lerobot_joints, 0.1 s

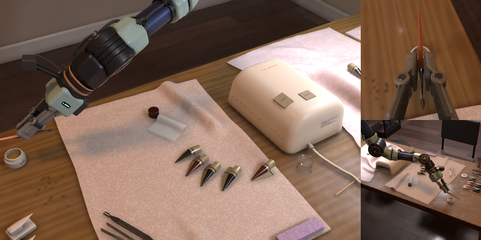R joints -46 15 67 -41 -45 -123, 474 334 80, 77 12 -62, 16 -99 0, 7. Torso joints 414. Base. Camera 256 1027 650, -10 -76 -64, -99 13 0
{"j1.pos": -46.0, "j2.pos": 15.3, "j3.pos": 66.9, "j4.pos": -41.4, "j5.pos": -45.2, "j6.pos": -123.3, "grip.pos": 8, "t1.pos": 413.9, "forward.pos": 0.0, "left.pos": 0.0, "turn_left.pos": 0.0}

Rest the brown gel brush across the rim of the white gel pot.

{"j1.pos": -45.2, "j2.pos": 18.5, "j3.pos": 57.6, "j4.pos": -45.2, "j5.pos": -40.2, "j6.pos": -118.3, "grip.pos": 6, "t1.pos": 413.9, "forward.pos": 0.0, "left.pos": 0.0, "turn_left.pos": 0.0}
